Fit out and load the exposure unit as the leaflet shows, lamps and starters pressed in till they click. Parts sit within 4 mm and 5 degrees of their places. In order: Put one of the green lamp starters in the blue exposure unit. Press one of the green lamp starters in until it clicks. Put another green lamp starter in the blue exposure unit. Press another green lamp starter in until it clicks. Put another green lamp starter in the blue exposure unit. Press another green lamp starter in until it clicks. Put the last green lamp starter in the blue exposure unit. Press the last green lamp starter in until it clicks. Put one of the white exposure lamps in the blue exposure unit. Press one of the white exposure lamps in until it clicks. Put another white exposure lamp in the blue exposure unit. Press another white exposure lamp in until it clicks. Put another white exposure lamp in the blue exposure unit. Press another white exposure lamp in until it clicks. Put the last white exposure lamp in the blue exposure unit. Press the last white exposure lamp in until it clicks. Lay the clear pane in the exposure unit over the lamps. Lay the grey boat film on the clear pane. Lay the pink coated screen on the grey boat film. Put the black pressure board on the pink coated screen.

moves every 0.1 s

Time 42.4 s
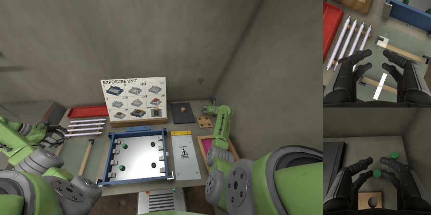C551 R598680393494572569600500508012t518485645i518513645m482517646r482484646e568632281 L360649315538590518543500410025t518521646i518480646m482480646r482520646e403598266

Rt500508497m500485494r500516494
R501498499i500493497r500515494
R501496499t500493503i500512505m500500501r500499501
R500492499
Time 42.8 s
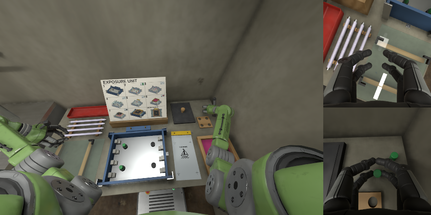C551 R598680393494572569600500508000t518490644i518505642m482517646r482484646e568632281 L360649315538590518543500410025t518521646i518480646m482480646r482520646e403598266

R498486498m500499501
R493479495500497500500t500498501
R483475491500494500500m500497500
R473473487500491500500
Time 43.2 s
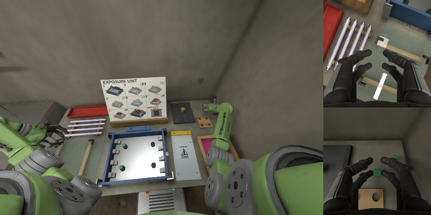C551 R594672391492572569599500512016t518484647i518516646m482517647r482483647e566631279 L360649315538590518543500410025t518521646i518480646m482480646r482520646e403598266

R464475482500488500500r500502500
R459478479500486501500m500497499
R457481478500485501500r500503499
R456485478500484500500
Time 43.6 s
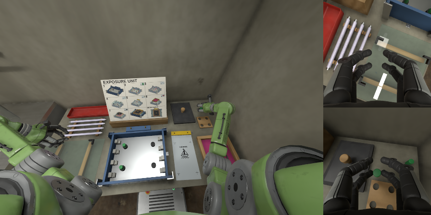C551 R578662383479572566595500530016t518484647i518516647m482517647r482482647e562632272 L360649315538590518543500410025t518521646i518480646m482480646r482520646e403598266

R454488478500484500500
R454490478500484501500r500503499
R453491477499484501500m500497498
R454492477499484501500r500504499
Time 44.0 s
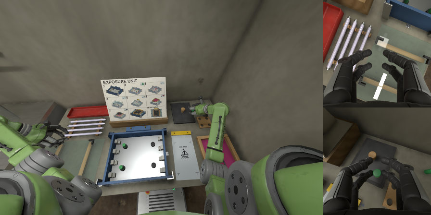C551 R557658374465572560586499550017t518484647i518516647m482517647r482483647e557632265 L360649315538590518543500410025t518521646i518480646m482480646r482520646e403598266

R454492476500483501500
R455492475500483501500
R456491473500484501500m500496499r500504498
R457491471500484501500e494501488
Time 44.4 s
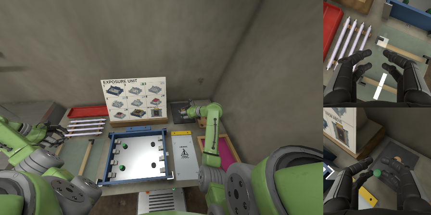C551 R538654364453572550573499569017t518484647i518516647m482517646r482483647e553631260 L360649315538590518543500410025t518521646i518480646m482480646r482520646e403598266

R459491469500483501500r500504498e495501488
R460492467499483501500r500504499e496500488
R461492465499484501500m500495499e496499487
R462495464499484501500
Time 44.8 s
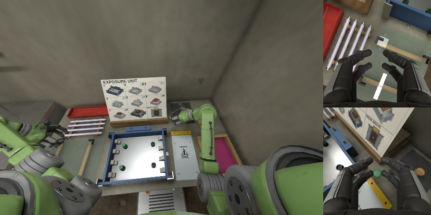C551 R520651350442572538555500583017t518484647i518516647m482517647r482483647e551632254 L360649315538590518543500410025t518521646i518480646m482480646r482520646e403598266

R462498465500484501500r500505499
R463504466500484501500
R464511467499484501500
R465518468499485500500m500495498
